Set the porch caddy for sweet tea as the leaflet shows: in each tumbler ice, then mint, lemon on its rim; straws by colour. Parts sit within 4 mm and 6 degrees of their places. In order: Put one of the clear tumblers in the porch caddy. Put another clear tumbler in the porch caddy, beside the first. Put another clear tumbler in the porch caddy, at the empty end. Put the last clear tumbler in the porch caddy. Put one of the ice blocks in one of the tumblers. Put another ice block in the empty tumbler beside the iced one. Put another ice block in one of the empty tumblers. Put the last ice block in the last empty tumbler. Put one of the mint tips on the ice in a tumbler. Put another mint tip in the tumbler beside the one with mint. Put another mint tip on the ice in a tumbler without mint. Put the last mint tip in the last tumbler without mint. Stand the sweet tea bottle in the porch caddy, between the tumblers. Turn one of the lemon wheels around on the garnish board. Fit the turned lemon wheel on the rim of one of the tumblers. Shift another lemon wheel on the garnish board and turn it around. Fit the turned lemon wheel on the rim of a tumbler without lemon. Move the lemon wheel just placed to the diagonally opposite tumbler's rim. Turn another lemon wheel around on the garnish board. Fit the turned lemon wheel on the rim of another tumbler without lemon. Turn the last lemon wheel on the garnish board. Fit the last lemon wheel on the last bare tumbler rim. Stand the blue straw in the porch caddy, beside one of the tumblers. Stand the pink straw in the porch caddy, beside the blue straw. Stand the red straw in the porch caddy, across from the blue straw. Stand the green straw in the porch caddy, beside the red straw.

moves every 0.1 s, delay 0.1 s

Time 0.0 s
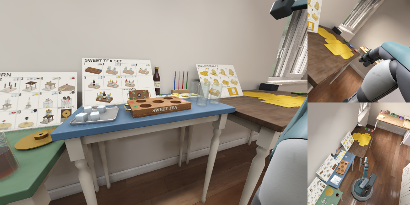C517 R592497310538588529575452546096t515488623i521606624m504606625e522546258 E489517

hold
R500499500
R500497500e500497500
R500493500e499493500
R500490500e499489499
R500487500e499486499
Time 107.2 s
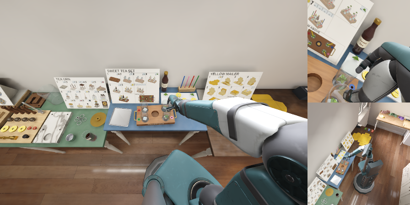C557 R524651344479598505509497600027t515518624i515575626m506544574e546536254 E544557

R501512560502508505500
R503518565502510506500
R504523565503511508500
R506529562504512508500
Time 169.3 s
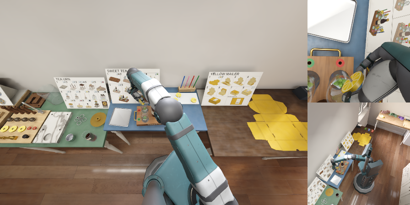C557 R474666359549579463436561547031t515514625i515578626m506543571e512583294 E544557

Rt500501500i500501500
Rt500498500i500502500
Rt500496500i500504500
Rt500492500i500508500m500500501
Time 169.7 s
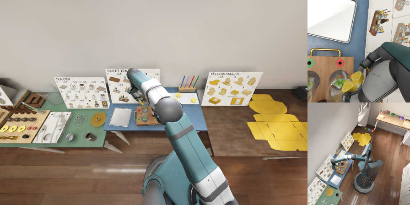C557 R474666359549579463436561547032t515514625i515579626m506543571e512583294 E544557

Rt500495500i500506500m500500502
Rm500500503
hold
R499494501
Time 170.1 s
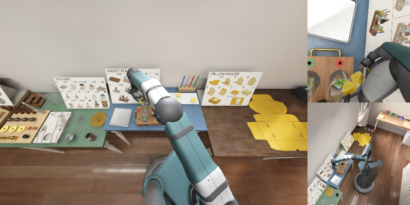C557 R474666359549579463436561547042t515508625i515585626m506543573e512583294 E544557

R496485504
R493476506t500499500i500501500
R492471507500499500500
R497470506
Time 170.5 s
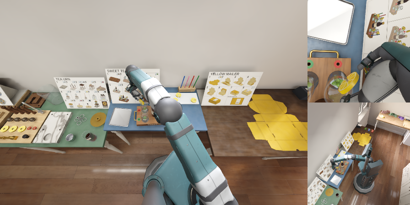C557 R473660361549579463436561547042t515508625i515586626m506543574e511584294 E544557

R506474505501501501500m500500501
R519480507504503502500
R532487512507504504500
R545495516510506505500
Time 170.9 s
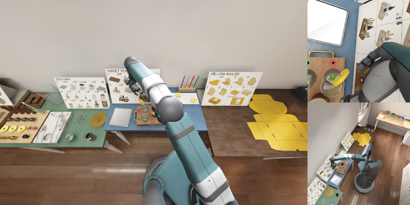C557 R475649364547581465436559549043t515507625i515586626m506543574e514580293 E544557

R556502520513508506500
R562506522515508505500
R563508523515508505500
R563509523515508504500
